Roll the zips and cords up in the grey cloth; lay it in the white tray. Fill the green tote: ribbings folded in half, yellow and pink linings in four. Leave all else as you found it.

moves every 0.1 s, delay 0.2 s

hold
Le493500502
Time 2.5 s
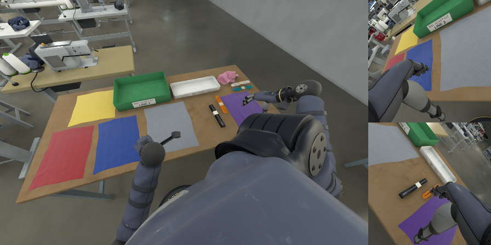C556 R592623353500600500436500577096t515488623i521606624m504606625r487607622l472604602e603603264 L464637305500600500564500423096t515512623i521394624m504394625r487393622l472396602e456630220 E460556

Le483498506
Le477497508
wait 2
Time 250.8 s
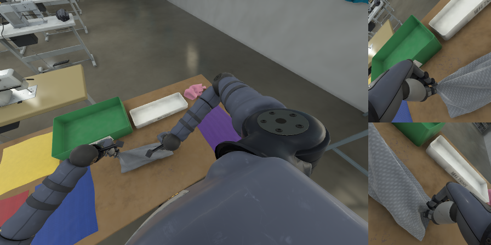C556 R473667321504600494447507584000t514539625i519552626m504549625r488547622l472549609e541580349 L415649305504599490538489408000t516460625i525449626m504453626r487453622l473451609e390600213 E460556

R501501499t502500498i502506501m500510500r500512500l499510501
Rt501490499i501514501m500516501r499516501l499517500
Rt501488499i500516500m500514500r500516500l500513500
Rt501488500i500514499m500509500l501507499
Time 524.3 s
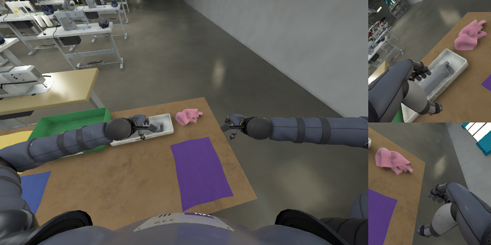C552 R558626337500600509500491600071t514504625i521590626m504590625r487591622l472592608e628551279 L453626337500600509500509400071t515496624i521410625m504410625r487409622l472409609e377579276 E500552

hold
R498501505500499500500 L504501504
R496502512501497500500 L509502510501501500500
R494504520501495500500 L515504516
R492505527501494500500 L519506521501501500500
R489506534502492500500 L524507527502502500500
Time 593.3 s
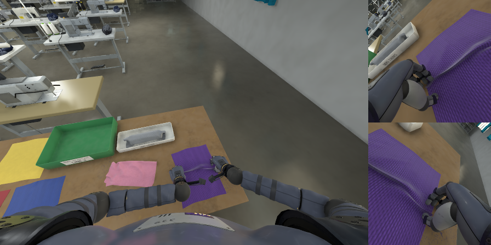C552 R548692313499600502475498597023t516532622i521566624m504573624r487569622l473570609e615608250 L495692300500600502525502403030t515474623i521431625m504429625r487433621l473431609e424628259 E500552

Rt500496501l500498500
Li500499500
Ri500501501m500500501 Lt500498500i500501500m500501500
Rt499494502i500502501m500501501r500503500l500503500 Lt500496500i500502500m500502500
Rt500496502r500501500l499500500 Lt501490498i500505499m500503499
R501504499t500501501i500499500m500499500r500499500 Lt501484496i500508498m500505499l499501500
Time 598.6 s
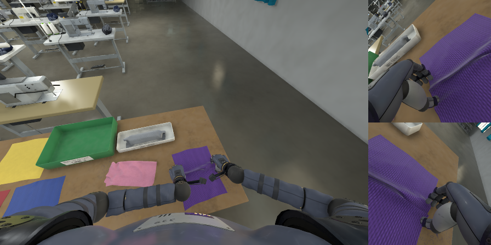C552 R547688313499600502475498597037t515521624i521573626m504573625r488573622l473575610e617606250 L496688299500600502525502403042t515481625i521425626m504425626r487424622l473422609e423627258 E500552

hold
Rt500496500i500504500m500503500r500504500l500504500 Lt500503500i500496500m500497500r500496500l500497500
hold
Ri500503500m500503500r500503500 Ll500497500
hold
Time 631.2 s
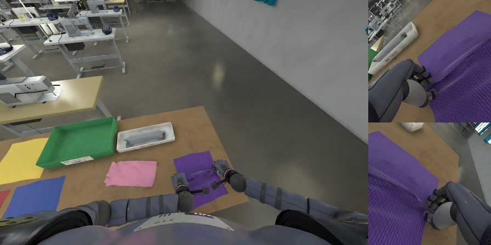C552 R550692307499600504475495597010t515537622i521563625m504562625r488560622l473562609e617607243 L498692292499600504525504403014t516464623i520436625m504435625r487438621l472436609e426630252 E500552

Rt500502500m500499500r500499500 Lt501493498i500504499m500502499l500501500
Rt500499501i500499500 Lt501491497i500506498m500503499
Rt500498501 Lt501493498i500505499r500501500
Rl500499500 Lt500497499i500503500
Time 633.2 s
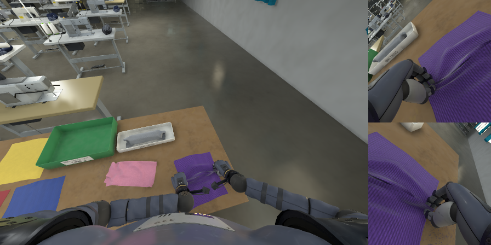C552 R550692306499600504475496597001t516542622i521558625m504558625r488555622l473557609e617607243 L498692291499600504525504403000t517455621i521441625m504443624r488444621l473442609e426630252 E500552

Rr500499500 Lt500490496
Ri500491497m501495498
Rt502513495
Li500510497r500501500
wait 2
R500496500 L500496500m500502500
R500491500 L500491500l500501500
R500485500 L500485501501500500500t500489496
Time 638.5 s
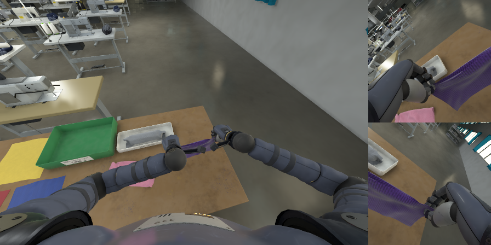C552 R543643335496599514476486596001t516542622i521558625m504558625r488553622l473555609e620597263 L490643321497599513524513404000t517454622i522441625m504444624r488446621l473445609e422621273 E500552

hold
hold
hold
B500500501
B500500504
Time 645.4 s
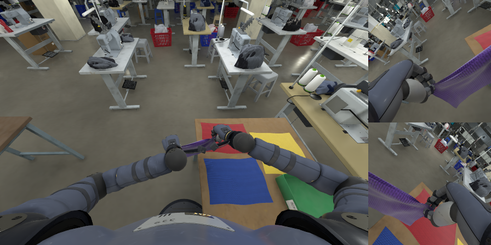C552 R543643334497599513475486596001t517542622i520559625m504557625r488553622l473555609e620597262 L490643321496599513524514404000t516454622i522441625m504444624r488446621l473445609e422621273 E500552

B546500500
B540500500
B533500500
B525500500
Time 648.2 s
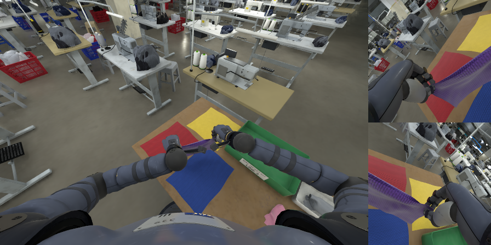C552 R543642334497599513476486596001t516542622i520559625m504557625r488553622l473555609e620597262 L490643321496599513524514404000t517454621i522441625m504444624r488446621l473445609e422621273 E500552

B500500416
R500500500 B500500418
B500500421
B500500425
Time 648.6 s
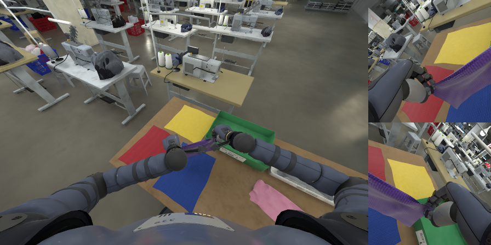C552 R543643334497599513476486596001t516542622i520559625m504557625r488553622l473555609e620597262 L490643321496599513524514404000t516454621i522441625m504444624r488446621l473445609e422621273 E500552

B500500428
R499500500 B500500432
B500500437
B500500443
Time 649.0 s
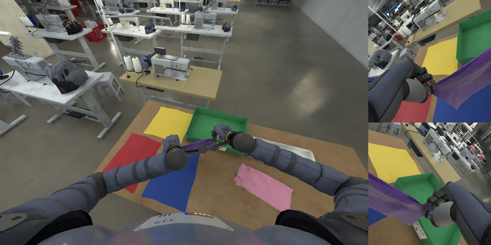C552 R543643334497599513476486596001t516542622i520559625m504557625r488553622l473555609e620597262 L490643321496599513524514404000t516453621i522441625m504444624r488446621l473445609e422621273 E500552

B500500448
B500500454
B500500460
R499499500m500495498 B500500466
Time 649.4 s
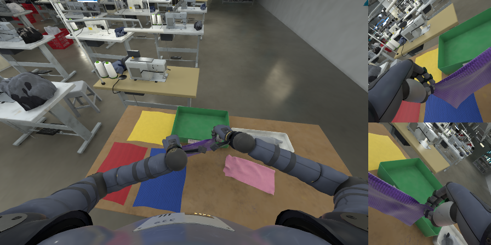C552 R543643335497599513476486596001t516542622i520559625m504557625r488553622l473555609e619597264 L490643321496599513524514404000t516453621i522441625m504444624r488446621l473445609e421621272 E500552

B500500473
R499500500 L499500500 B500500480
B500500487
R499500500 L498500499
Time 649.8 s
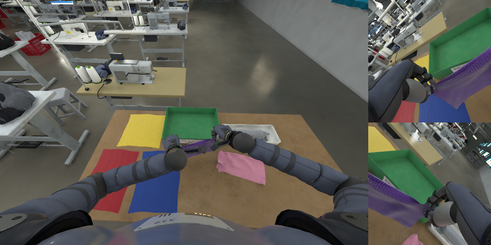C552 R543642335497599514476486596001t516542622i520559625m504557625r488553622l473555609e620597263 L490643321496599513524514404000t516453621i522441625m504444624r488446621l473445609e422621273 E500552

hold
hold
hold
hold
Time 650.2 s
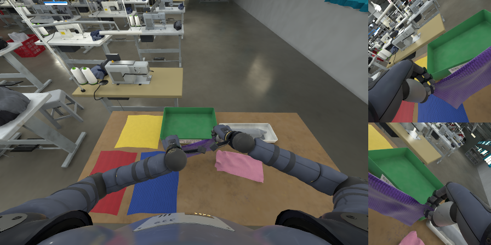C552 R543643335497599513476486596001t516542622i520559625m504557625r488553622l473555609e620597263 L490643321496599513524514404000t516453621i522441625m504444624r488446621l473445609e422621273 E500552

R500500500
hold
hold
hold
hold
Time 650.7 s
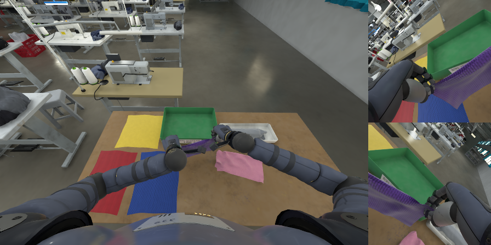C552 R543643335497599513476486596001t516542622i520559625m504557625r488553622l473555609e620597263 L490643321496599513524514404000t516453621i522441625m504444624r488446621l473445609e422621273 E500552

hold
hold
R499497501501501500500 L499497503501501500500
R499493501502502500500 L498493506501502500500
R498489503502504501500 L496489510502504500500
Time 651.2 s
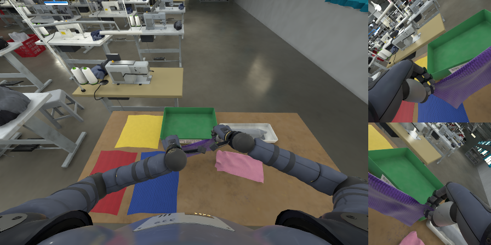C552 R542642335497599514476486596001t516542622i520559625m504557625r488553622l473555609e620597263 L490642322496599514524514404000t516453621i522441625m504444624r488446621l473445609e422621273 E500552

R497486505503505501500 L495486513503505501500
R496483507504505501500 L495483518505506501500
R496482510505506500500 L494482522505506501500
R496482513505507500500 L493482527505506500500
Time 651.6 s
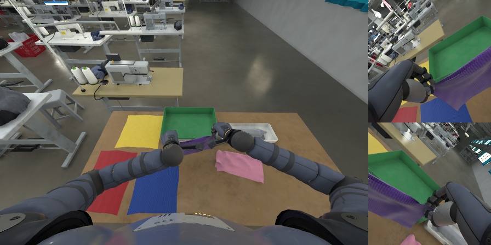C552 R541635338497598520484480597001t516542622i520559625m504557625r488553622l473555609e618599264 L488636329496598520516520403000t516453621i522441625m504444624r488446621l473445609e418618276 E500552

R495484516506507501500 L493484530506507500500e486485513
R495487520506506501500 L494487533506506500500e486485513
R496490523506505500500 L495490534506506501500
R497493525506505500500 L496492535506505500500
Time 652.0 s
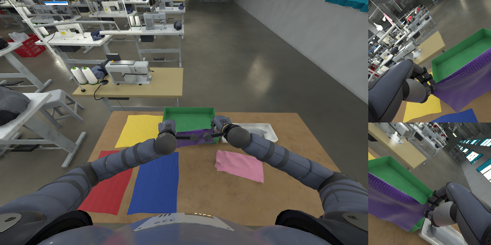C552 R540630344498596527492473596001t516542622i520559625m504557625r488553622l473555609e613602268 L485630340498596526508527404000t516453621i522441625m504444624r488446621l473445609e413612282 E500552

R497494527505504500500 L496494535506504500500
R497495529505503500500e488502515 L496495536505503500500
R498496531505503500500e489500515 L497497536505503500500
R499499532505502500500 L499499536505502500500
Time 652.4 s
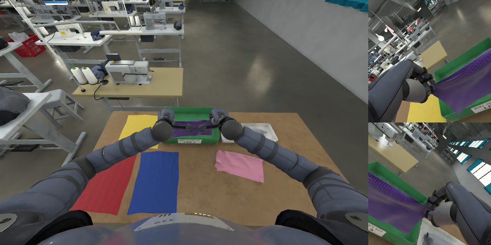C552 R538627356500594534498466594001t516542622i520559625m504557625r488553622l473555609e607604274 L484627356499594534502534406000t516453621i522441625m504444624r488446621l473445609e411608286 E500552

R499500533504501500500 L499500536504500500500e506492511
R500502533504500500500 L500501536504500500500e508493512
R500502535504500501500 L500502536504500500500e509494511
R500504535503500501500 L500504535503500500500e511496511
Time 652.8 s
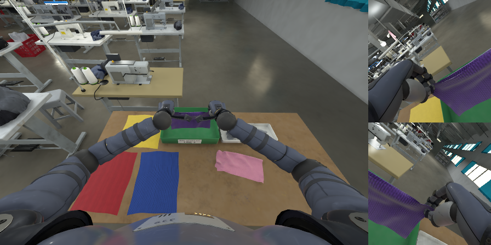C552 R538627372500591540500460591001t516542622i520559625m504557625r488553622l473555609e602604280 L484627374500592540500540408000t516453621i522441625m504444624r488446621l473445609e413605290 E500552

R500503536503500500500 L500505535503500500500e512495511
R500505536503500500500 L500506535503500500500e513495511
R500506536503500500500 L500506535503500500500e514495511
R500507535503500500500 L500507534503500499500e516495511
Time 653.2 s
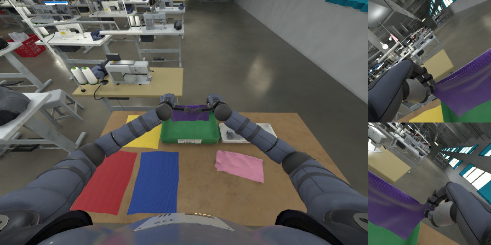C552 R538628386500590543500457590001t516542622i520559625m504557625r488553622l473555609e596603286 L483629387499590543500543410000t516453621i522441625m504444624r488446621l473445609e419603295 E500552

R500508535503500500500 L500508534503500500500e517494511
R500510535503500500500 L500510534503500500500e520494511
R500513534503500500500 L500513533503500500500e522495511
R500515531503500500500 L500516531503500500500e524495510
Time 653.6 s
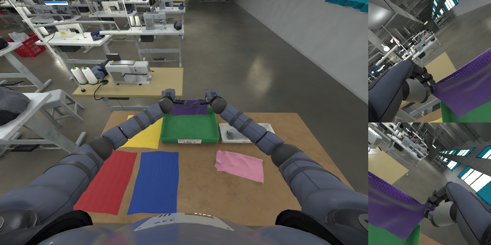C552 R538633403500588547500453588001t516542622i520559625m504557625r488553622l473555609e588602293 L483633404500588547500547412000t516453621i522441625m504444624r488446621l473445609e426600300 E500552

R500517528503500500500 L500518528503500500500e526495509
R500518524 L500518524
R500516520502500500500 L500516520502500500500
R500514516 L501514516
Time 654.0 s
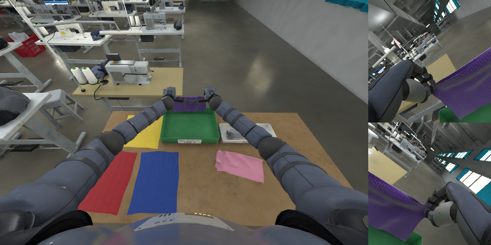C552 R538639414500587550500450587001t516543622i520559625m504558625r488553622l473555609e578600299 L483639415500587550500550413000t516453621i522441625m504444624r488446621l473445609e436598304 E500552

R500512513 L501512513
R500509509501500500500 L500509509501499500500
R500506506 L500506506
R500502503 L500503503
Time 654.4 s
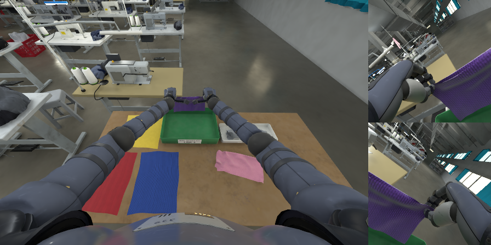C552 R538645420500586551500449586001t516543622i520559625m504558625r488553622l473555609e570599302 L483645421500586551500551414000t516453621i522441625m504444624r488446621l473445609e446595306 E500552

hold
hold
hold
hold
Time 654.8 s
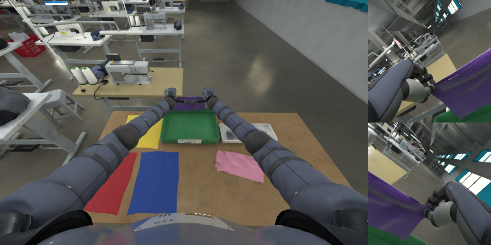C552 R538645421500586551500449586001t516543622i520559625m504558625r488553622l473555609e568599303 L484645422500586551500551414000t516453621i522441625m504444624r488446621l473445609e448594307 E500552

hold
hold
hold
hold
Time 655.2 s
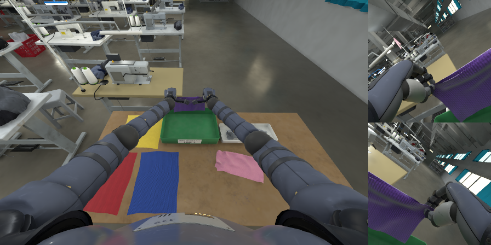C552 R538645421500586551500449586001t516543622i520559625m504558625r488553622l473555609e568599303 L483645422500586551500551414000t516453621i522441625m504444624r488446621l473445609e448594307 E500552

hold
hold
hold
hold
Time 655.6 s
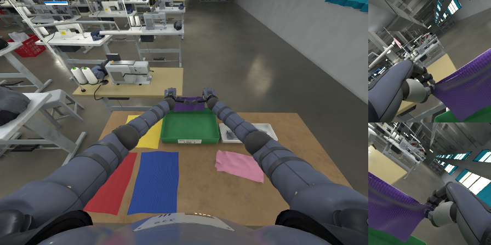C552 R538645421500586551500449586001t516543622i520559625m504558625r488553622l473555609e568599303 L483645422500586551500551414000t516453621i522441625m504444624r488446621l473445609e448594307 E500552

hold
hold
hold
hold
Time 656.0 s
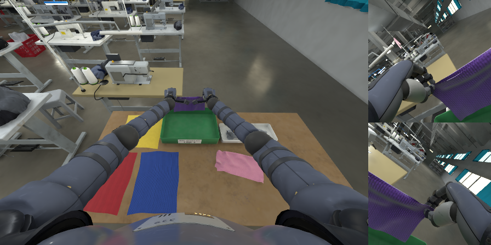C552 R538645421500586551500449586001t516543622i520559625m504558625r488553622l473555609e568599303 L483645422500586551500551414000t516453621i522441625m504444624r488446621l473445609e448594307 E500552

hold
hold
hold
R500500500
R500502499 L500502500
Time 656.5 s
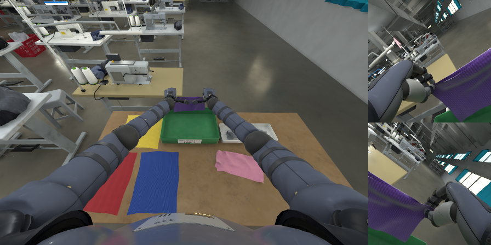C552 R538645421500586551500449586001t516543622i520559625m504558625r488553622l473555609e568599303 L483645422500586551500551414000t516453621i522441625m504444624r488446621l473445609e448594307 E500552

R500505499 L500504499
R500506499 L500505499
R500505499 L500506499
R500505499 L500506499
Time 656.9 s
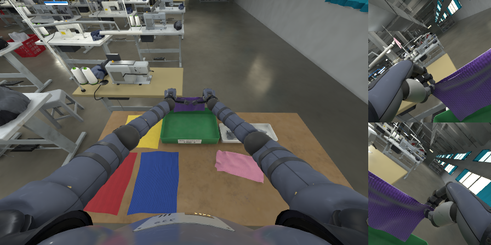C552 R538647421500586551500449586001t516543622i520559625m504558625r488553622l473555609e567599302 L483647421500586551500551414000t516453621i522441625m504444624r488446621l473445609e449594307 E500552

R501506498 L500505498
R500506498 L500505498
R500505498 L499505498
R500505498 L500505498
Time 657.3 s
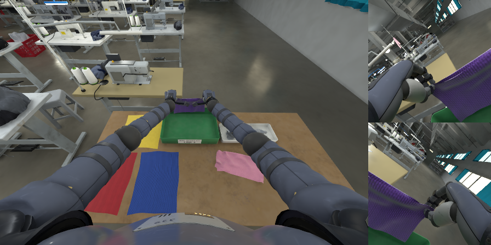C552 R538649420500586551500449586001t516543622i520559625m504558625r488553622l473555609e566600302 L484649421500586551500551414000t516453621i522441625m504444624r488446621l473445609e451595306 E500552

R500506498 L500505498
R500506497 L500505498
R500505497 L500505497
R500504497 L500505496
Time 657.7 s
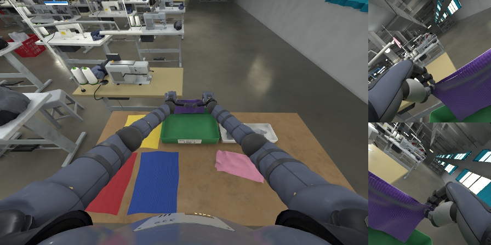C552 R538652419500586551500449586001t516543622i520559625m504558625r488553622l473555609e566601301 L483651420500586551500551414000t516453621i522441625m504444624r488446621l473445609e451595306 E500552

R500504497 L500505496
R500504497 L500505497
R500504497 L500504497
R500505496 L500504497
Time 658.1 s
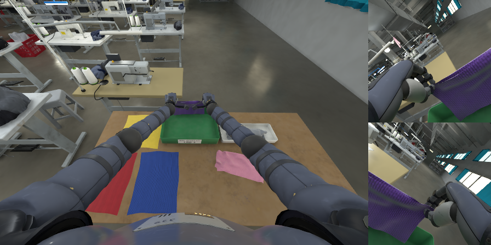C552 R538653418500586551500449586001t516543622i520559625m504558625r488553622l473555609e566602300 L483654419500586551500551414000t516453621i522441625m504444624r488446621l473445609e451597305 E500552

R500505496 L500505497499500500500
R501504497499500500500 L500504496
R500503496 L500504496
R500503496 L499504496499500500500
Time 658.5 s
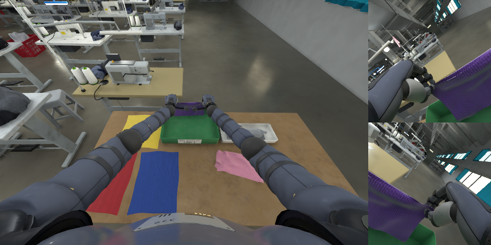C552 R538656417500586551500449586001t516543622i520559625m504558625r488553622l473555609e566603299 L484656417500586551500551414000t516453621i522441625m504444624r488446621l473445609e451598304 E500552

R500504495499500500500 L499504495
R500504495 L500503495
R500504495499500500500 L500504496499500500500
R500504496 L500503496
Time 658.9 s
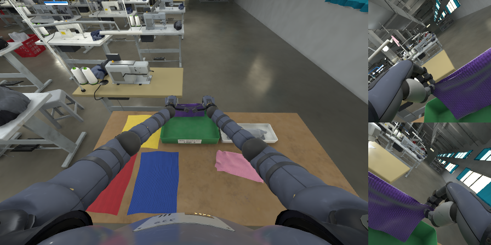C552 R538657415500587550500450587001t516543622i520559625m504558625r488553622l473555609e567605298 L483657415500587550500550413000t516453621i522441625m504444624r488446621l473445609e449600303 E500552

R501503496499500500500 L500503496
R500504496 L500504496499500500500
R500504496 L500504496
R500504496499500500500 L500504495
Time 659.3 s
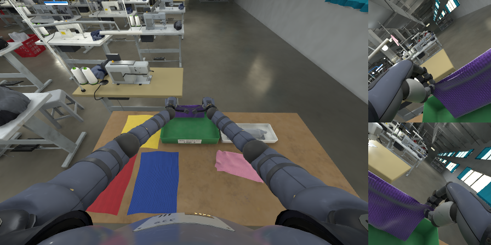C552 R538659413500587549500451587001t516543622i520559625m504558625r488553622l473555609e568606297 L484659414500588548500548412000t516453621i522441625m504444624r488446621l473445609e448601302 E500552

R501503496 L500504495499500500500
R500503495499500500500 L499504496
R500504495 L499503496
R500504496 L500503496499500500500
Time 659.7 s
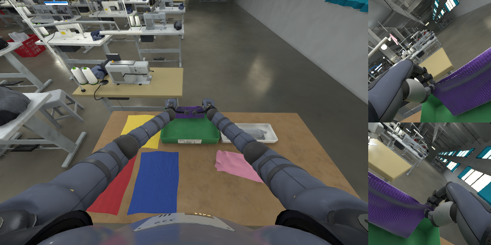C552 R538661411500588547500453588001t516543622i520559625m504558625r488553622l473555609e569607296 L484661412500588547500547412000t516453621i522441625m504444624r488446621l473445609e447602301 E500552

R500503496499500500500 L500504496
R500503496 L500504496
R500504496499500500500 L500504495499500500500
R500505496 L500503496
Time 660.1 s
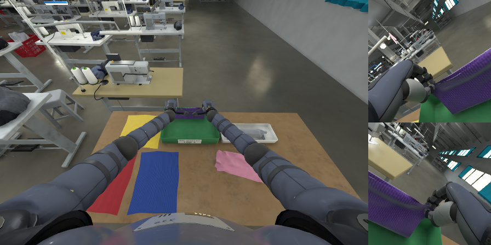C552 R538662409500589547499453589001t516543622i520559625m504557625r488553622l473555609e569608295 L483662410500588547500547412000t516453621i522441625m504444624r488446621l473445609e446603300 E500552

R500504496499500500500e504500500 L500504496499500500500
R500504496 L500504496
R501503496499500500500 L500504496499500500500
R500504495 L500504496
